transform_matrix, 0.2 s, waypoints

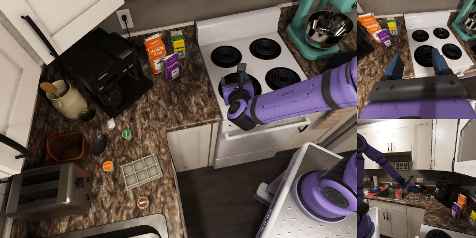R 687 -172 342, 52 -79 -33, -78 -59 20, 66. Camera 523 328 950, 35 -37 -86, -82 -57 -8
matrix: 0.348 -0.782 0.517 0.687 -0.153 -0.592 -0.792 -0.172 0.925 0.196 -0.326 0.342; gripper: 0.066

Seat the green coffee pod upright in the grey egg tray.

matrix: 0.408 -0.695 0.593 0.729 -0.150 -0.691 -0.707 -0.141 0.901 0.200 -0.386 0.320
